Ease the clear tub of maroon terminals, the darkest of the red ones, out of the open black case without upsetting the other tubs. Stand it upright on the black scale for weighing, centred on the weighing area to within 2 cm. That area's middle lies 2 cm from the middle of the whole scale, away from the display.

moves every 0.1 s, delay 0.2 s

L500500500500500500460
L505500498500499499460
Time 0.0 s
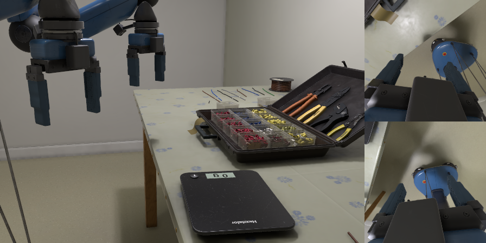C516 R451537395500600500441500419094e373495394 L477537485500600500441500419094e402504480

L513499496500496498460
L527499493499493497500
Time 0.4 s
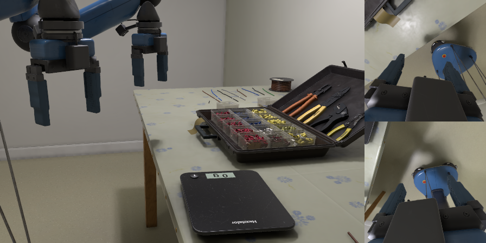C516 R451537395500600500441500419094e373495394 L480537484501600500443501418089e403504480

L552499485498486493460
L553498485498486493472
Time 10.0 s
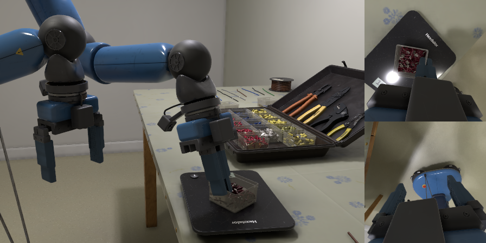C516 R451562395500600500441500419094e373520394 L518568383525593472425500434003e440512448

hold
hold
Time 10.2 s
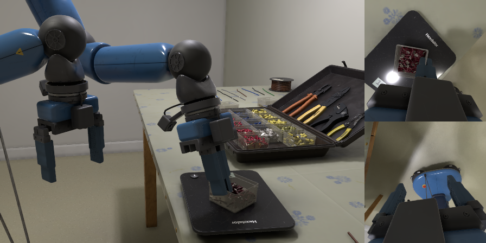C516 R451562395500600500441500419094e373520394 L518568383525593472425500434003e440512448

hold
L500500500
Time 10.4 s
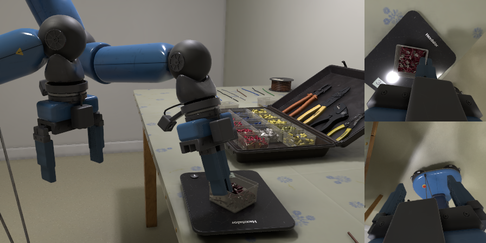C516 R451562395500600500441500419094e373520394 L518568383525593472425500434004e440512448

hold
L500496500
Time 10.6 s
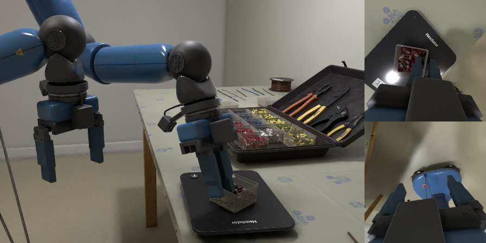C516 R451562395500600500441500419094e373520394 L518568383525593472425500434018e440512448

L500490500
L500481501
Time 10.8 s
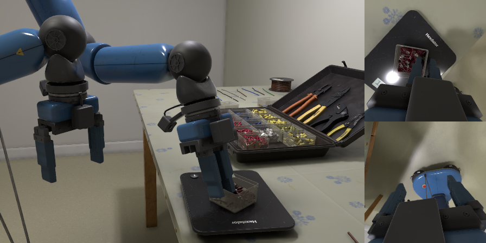C516 R451562395500600500441500419094e373520394 L518568383525593472425500434018e440512448

L501473502
L503468504500500500540
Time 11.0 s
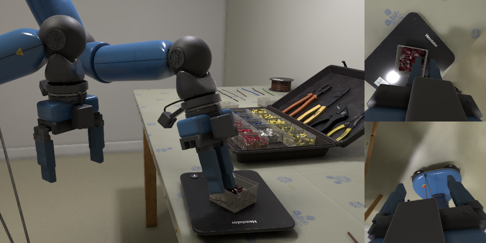C516 R451562395500600500441500419094e373520394 L518565383525593472425500434018e440512448

L506468508500500500540
L508474510500500500540
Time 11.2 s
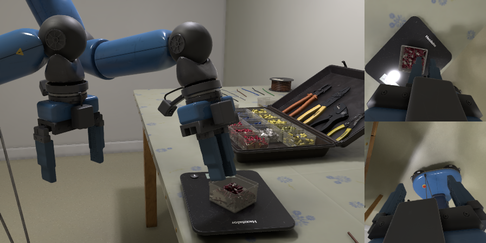C516 R451562395500600500441500419094e373520394 L519558383525593472425500434018e440512448

L507482508500500500537
L504490505
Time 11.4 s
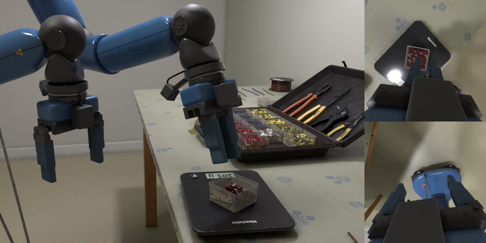C516 R451562395500600500441500419094e373520394 L520552385525593472425500434030e441511448

L501495502
hold
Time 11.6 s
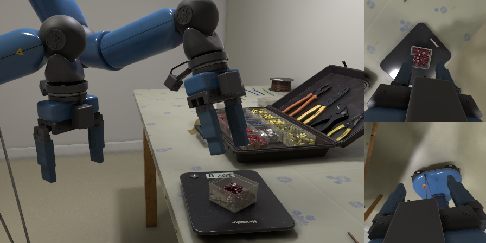C516 R451562395500600500441500419094e373520394 L522548387525593472425500434058e443510448

hold
L500500500
